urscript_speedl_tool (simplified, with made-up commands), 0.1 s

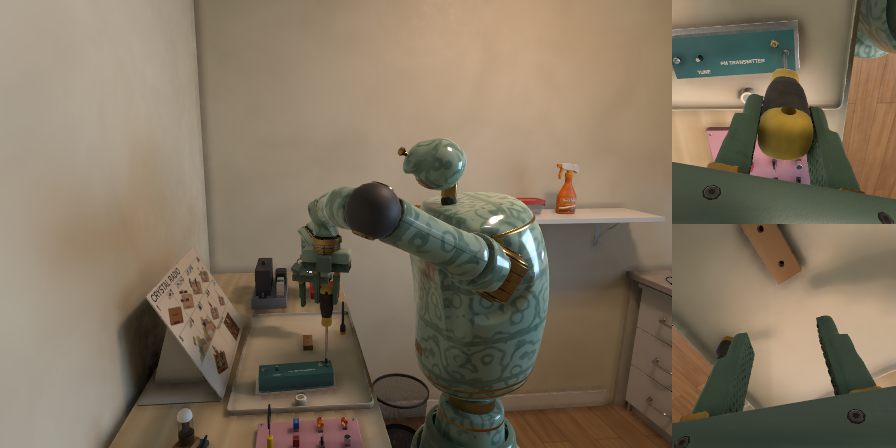R -70 491 1200, 0 100 0, -97 0 24, 48. L -22 376 952, -1 100 0, 99 1 -16, 32. Base. Camera 605, 0 20 98, 100 0 0

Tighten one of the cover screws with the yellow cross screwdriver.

right: speedl(in_tool([0.000, 0.000, 0.000, 0.00, 0.00, 0.00]), a=5)
right: rq_move(143)
left: speedl(in_tool([0.000, 0.007, 0.000, 0.00, -0.01, -2.19]), a=5)
left: rq_move(198)
set_base([0.000, 0.000, 0.00])
